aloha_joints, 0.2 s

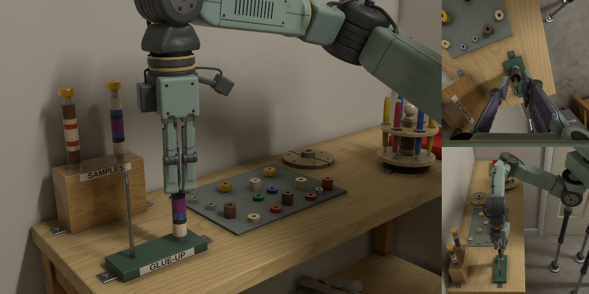R joints 38 112 -77 100 114 -98 21, 681 134 119, 0 0 -100, -71 70 0, 25. Torso joints 601. Camera 314 702 374, 44 -85 -30, -89 -45 -2
[0.666, 1.948, -1.342, 1.749, 1.986, -1.709, 0.368, 0.21, 0.601]

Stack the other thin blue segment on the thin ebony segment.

[0.660, 2.002, -1.301, 1.684, 2.039, -1.760, 0.342, 0.21, 0.602]
